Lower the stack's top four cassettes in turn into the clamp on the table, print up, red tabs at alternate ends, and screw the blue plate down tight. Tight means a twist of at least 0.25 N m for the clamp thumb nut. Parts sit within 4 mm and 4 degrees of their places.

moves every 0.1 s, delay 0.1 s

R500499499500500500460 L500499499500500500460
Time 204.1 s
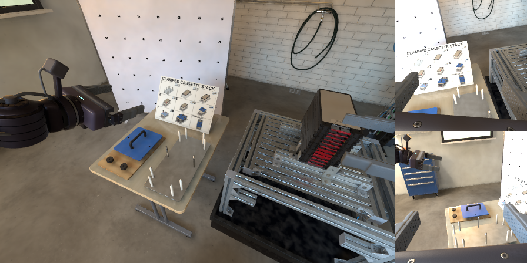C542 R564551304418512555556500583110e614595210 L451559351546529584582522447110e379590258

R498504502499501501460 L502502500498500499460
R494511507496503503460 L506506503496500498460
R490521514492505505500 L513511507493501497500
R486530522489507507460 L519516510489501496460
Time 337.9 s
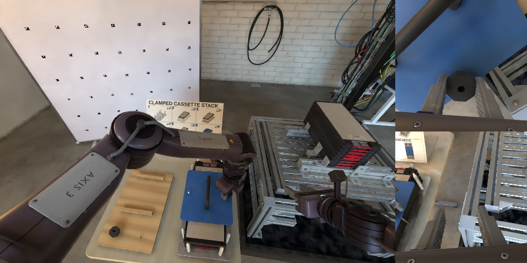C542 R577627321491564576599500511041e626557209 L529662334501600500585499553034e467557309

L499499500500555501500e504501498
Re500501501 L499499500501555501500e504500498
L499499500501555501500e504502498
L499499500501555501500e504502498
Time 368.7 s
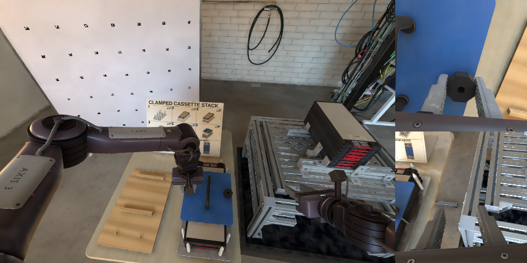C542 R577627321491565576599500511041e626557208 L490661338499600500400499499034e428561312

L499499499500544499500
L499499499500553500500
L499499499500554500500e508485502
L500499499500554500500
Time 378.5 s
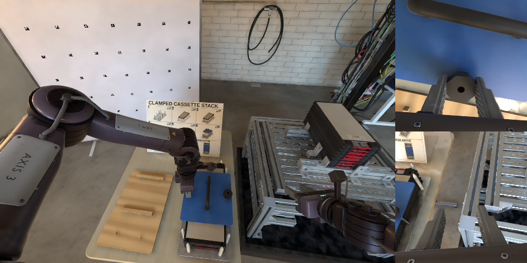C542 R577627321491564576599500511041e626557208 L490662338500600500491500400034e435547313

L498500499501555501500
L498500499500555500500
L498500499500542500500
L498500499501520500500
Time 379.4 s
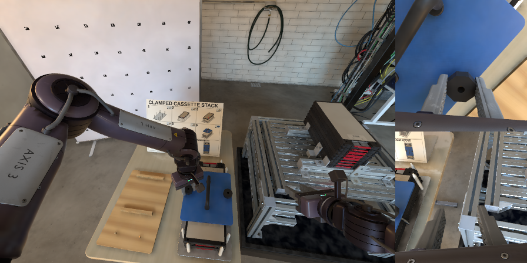C542 R577627321491565576599500511041e626557208 L490661338500600499410500457034e439541312

hold
hold
L499499499500500500500
hold
hold
hold
L499499499500500500511
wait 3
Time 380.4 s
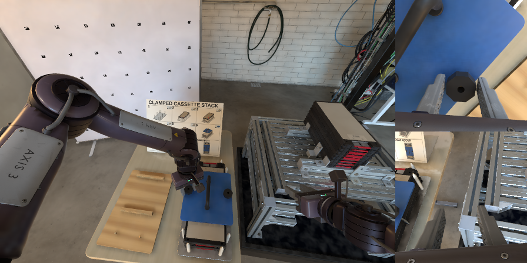C542 R577627321491565576599500511041e626557208 L490661338500600499410500457045e439541312

L499499499501494500500
L499500500501474500500
L498500499500454500500
L498500499500446500500
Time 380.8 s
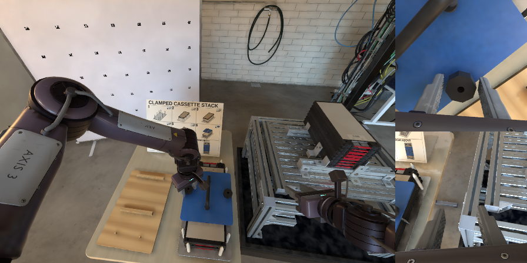C542 R577627321491565576599500511041e626557208 L490661338500600500425500434045e438543313

L498500499500445500500
L499500499500445500500
L500499499501445500500
L500499499501445500500
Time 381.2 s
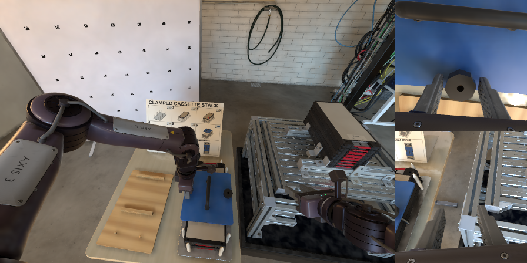C542 R577627321491565576599500511041e626557208 L490661338500600500510500401045e432552313

L499500499500445500500
L499500499500445500500
L499500499500445500500e497514499
L499500499501446500500
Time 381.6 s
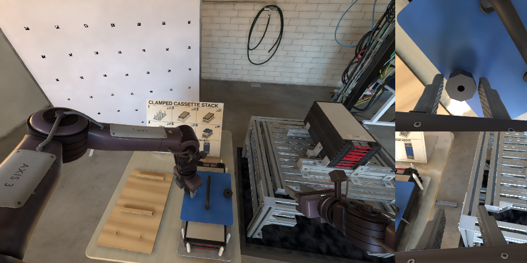C542 R577627321491565576599500511041e626557208 L490661338500600500575500434045e429558312

L499499499501446500500
L499499499500445500500
L499499499500445500500
L499500499500445500500e499511498
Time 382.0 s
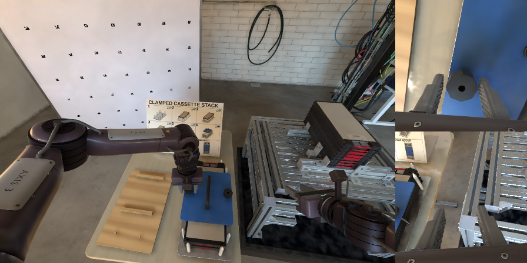C542 R577627321491565576599500511041e626557208 L489661338500600500599500512045e427563311

L499500499500445500500e501507499
L499499499501445500500e501501500
L499499499501445500500e503500501
L499499499500445500500e501500500
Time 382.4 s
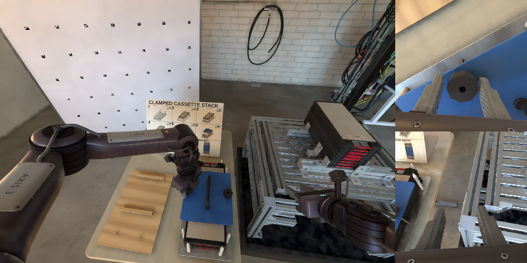C542 R577627321491565576599500511041e626557208 L489661338500600500557500582045e426567310

L500500499500445500500e502501500
L499500500500445500500e502501500
L499499499500446500500e501501500
L499499499500445500500e501500500
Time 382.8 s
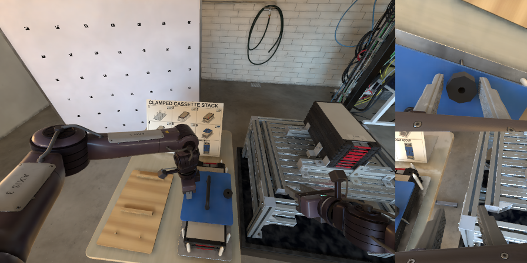C542 R577627321491565576599500511041e626557208 L489662338500600500476500597045e426567310

L499499499500445500500e501501500
L499499499500445500500e501500500
L499500499501450500460
L499500499501471500460
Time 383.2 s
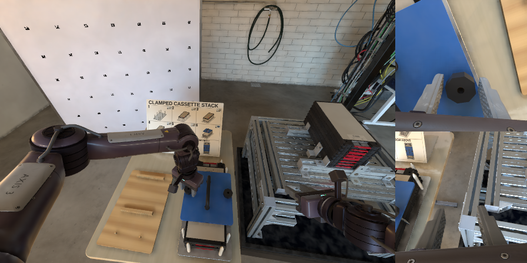C542 R577627321491564576599500511041e626557208 L489661338500600500412500547045e426567310

L499500499500491500460
L499499500500499500462
L499499500
hold
L499499500500506500500
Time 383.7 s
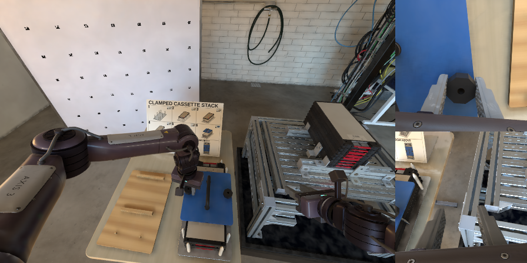C542 R577627321491565576599500511041e626557208 L489662338500600500405500532034e426569310

L499499500500526500500
L499499500500546500500e503486503
L499499500500554500500
L500499500500555500500
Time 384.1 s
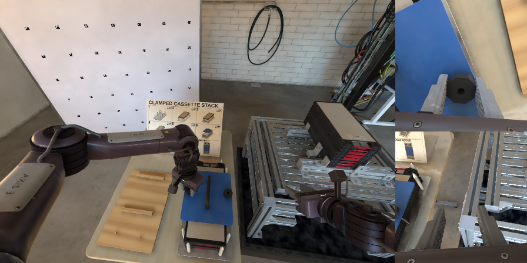C542 R577627321491565576599500511041e626557209 L489662338500600500424500565034e426566311

L500499499499555500500
L500499499499555500500e508485503
L500499499499555500500
L500499498499555500500
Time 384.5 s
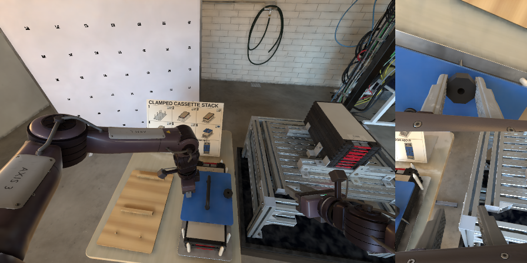C542 R577627321491565576599500511041e626557208 L489662338500600500498500600034e428560312

L500499498499556500500
L500499497500555501500e511483503
L500499497500555501500
L500499497500555501500
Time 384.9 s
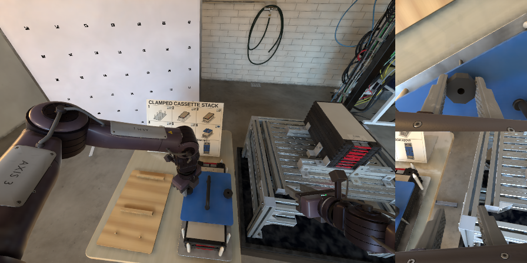C542 R577627321491565576599500511041e626557208 L490662338500600500573499568034e431553312

L499499497500555501500
L499499497500556501500
L498499497500555501500e508490500
L498499497500555501500e503497500
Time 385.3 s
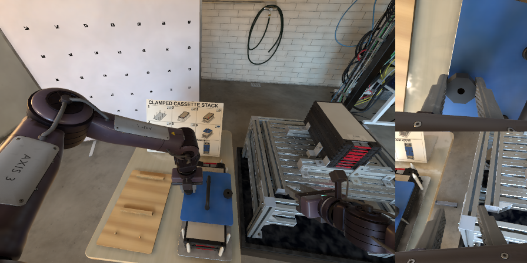C542 R577627321491565576599500511041e626557208 L490662338501600500598499479034e435546312

L498499497500555501500e501501500
Re500499504 L497499497500555501500e503499500
L497499497500555501500e503501501
L497499497500555501500e501504501
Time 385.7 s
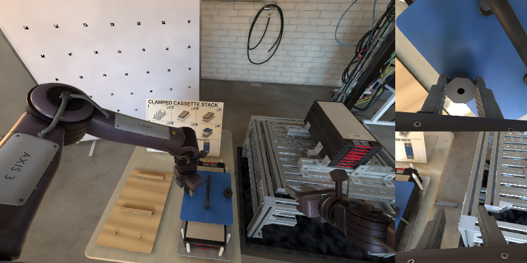C542 R577627321491565576599500511041e626558207 L490661338501600500559499419034e435546312

L497499498500555501500e500502500
L496499498500555501500e502500500
L496499498501555500500e501500500
L496499499501555500500e505495500
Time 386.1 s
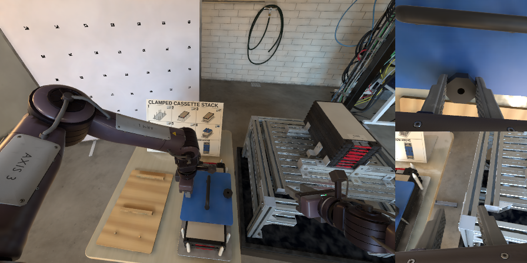C542 R577627321491565576599500511041e626558208 L490662338500600499478500402034e435546313

L497499499501555500500
L497499500501549500500
L497499500501529500500
L497499500501510500500
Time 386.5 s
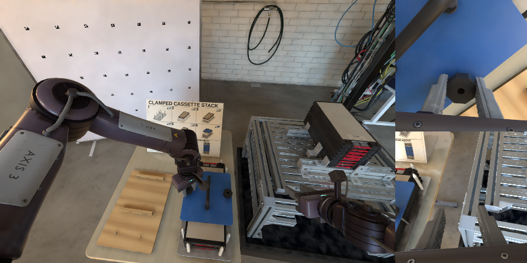C542 R577627321491564576599500511041e626558208 L490662338500600500414500449034e439543312

hold
hold
L497499500501499500511
hold
hold
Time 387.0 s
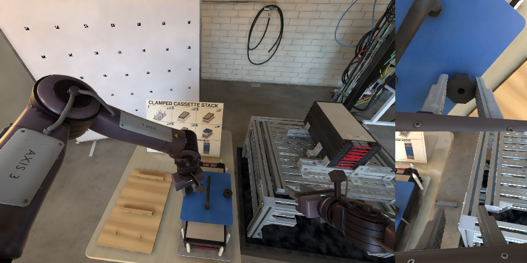C542 R577627321491565576599500511041e626558208 L490662337500600500410500457034e439542312

hold
hold
hold
L500499499500494500500
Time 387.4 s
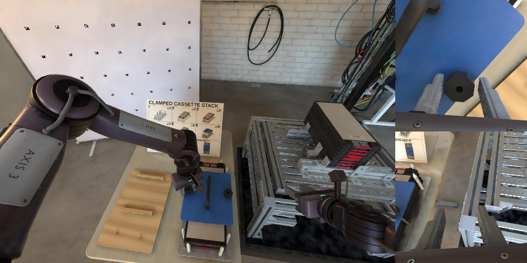C542 R577627321491565576599500511041e626558208 L489662338500600500410500457045e439542312

L500499499500474500500
L499499499500454500500
L498500499500446500500
L498500500500445500500
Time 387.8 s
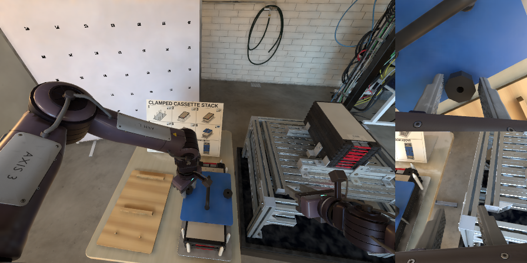C542 R577627321491565576599500511041e626558208 L489662338500600500441500420045e437545313

L499500499501445500500
L500499499501445500500
L500499499500445500500
L499500499500445500500
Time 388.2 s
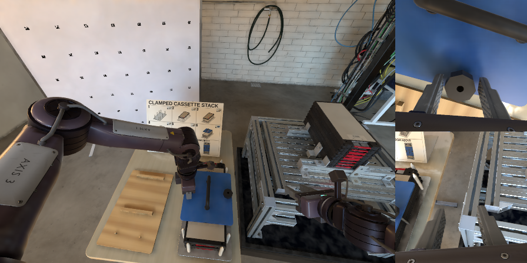C542 R577627321491565576599500511041e626558208 L489662338500600500531500405045e431554313

L499500499501445500500
L499499499501445500500
L499499499500445500500e496512498
L499500499500446500500
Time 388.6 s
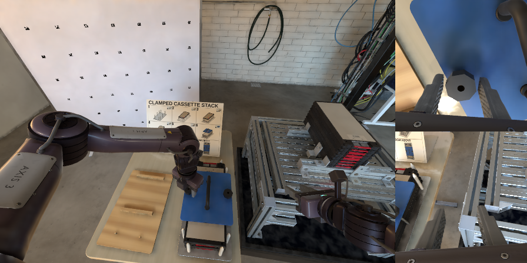C542 R577627321491565576599500511041e626558208 L490662338500600500587500451045e429560312

L499500500501445500500
L499500499501445500500
L499499499500445500500
L499499499500445500500e500509498
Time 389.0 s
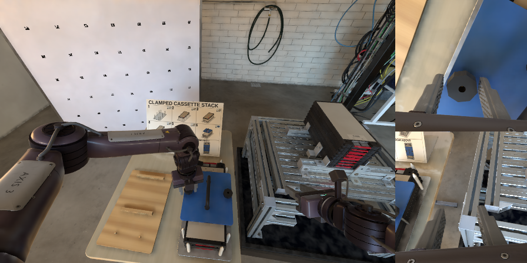C542 R577627321491565576599500511041e626558208 L489662338500600500595500532045e427565311

L499499499500445500500e501501500
L499500499500445500500e502498501
L500500499500445500500e503498501
L500499499501446500500e501499500
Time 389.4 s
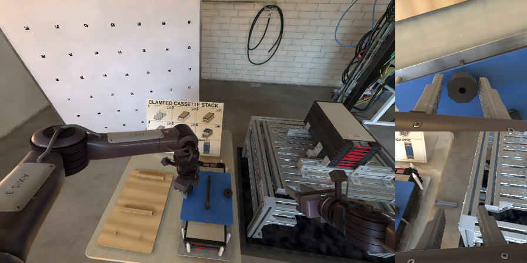C542 R577627321491565576599500511041e626558208 L489662338500600500538500592045e426567310

L499499499501445500500e501501500
L499499499500445500500e502503500
L499499499500445500500e501500500
L499500499500445500500e501500500
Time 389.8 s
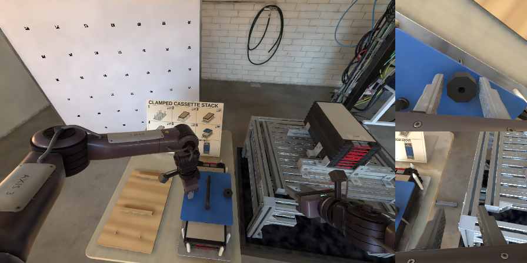C542 R577627321491565576599500511041e626558208 L490662338500600500457500590045e426567310

L499499499500445500500e501500500
L499499499500450500460
L499499499500471500460
L498500499500491500460
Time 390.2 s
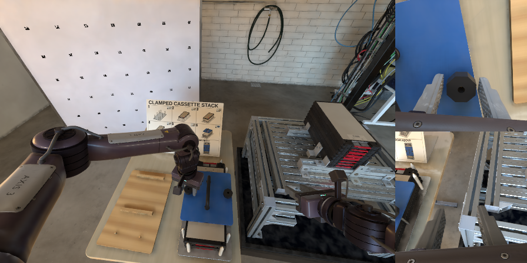C542 R577627321491565576599500511041e626558208 L489662338499600500406500534045e426569310

hold
hold
L499500499500500500465
L499500499500505500500
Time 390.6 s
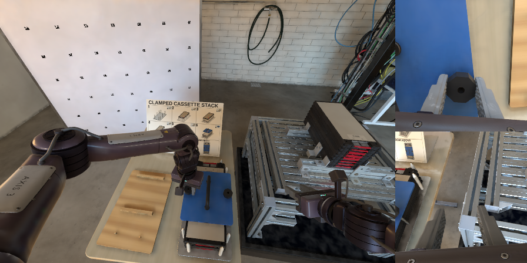C542 R577627321491565576599500511041e626558208 L489662338500600500405500533034e426569310

L499500499500525500500
L499500499500546500500e504487503
L499500499500554500500
L499500499500555500500
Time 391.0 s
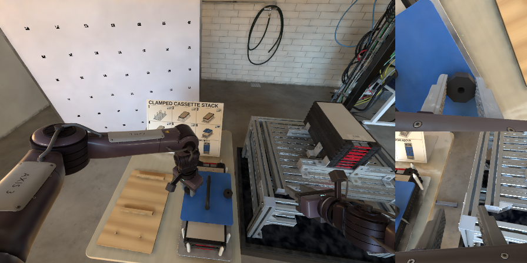C542 R577627321491564576599500511041e626558208 L490662338500600500431500572034e427566311

L499500499500555500500
L499500499500555500500e507485503
L499500499500555500500
L499500498500555500500
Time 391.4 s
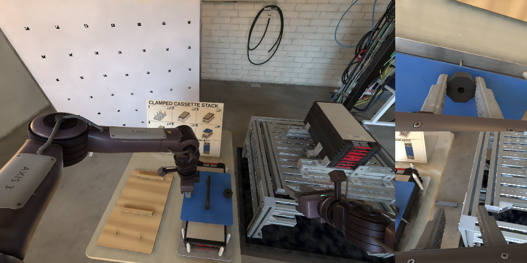C542 R577627321491565576599500511041e626558208 L489662338500600500519500598034e429559312

L499500498500555500500
L499500498499556500500e510485503
L499500498499556500500
L499500497499555500500
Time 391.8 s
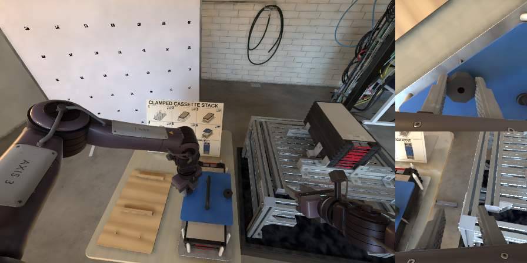C542 R577627321491565576599500511041e626558208 L490662338500600500580500560034e431554313

L499500497499555500500e512485501
L499500497499555500500
L498500497500555501500e507492500
L498500497500555501500e502500500
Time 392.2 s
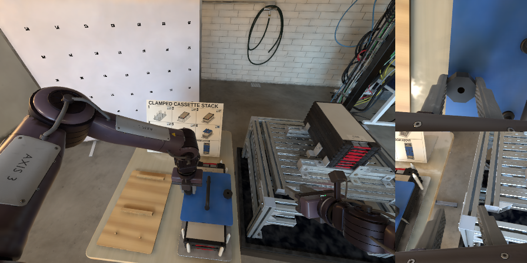C542 R577628321491565576599500511041e626557208 L490662338500600500598500480034e435547313

L498500497500555501500e501502500
Re500498504 L498500497500555501500e504500500
L497500498500555501500e503502501
L497500498500555501500e502503501
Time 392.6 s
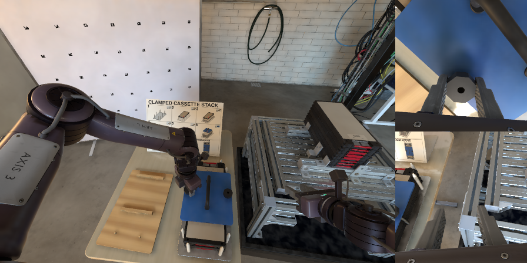C542 R577627321491565576599500511041e626557208 L490663338501600500540500408034e435547313

L497500498500555501500e503500500
L497500498500555501500e503501500
L497500498500555501500e501502500
Re500499504 L497500499500554501500
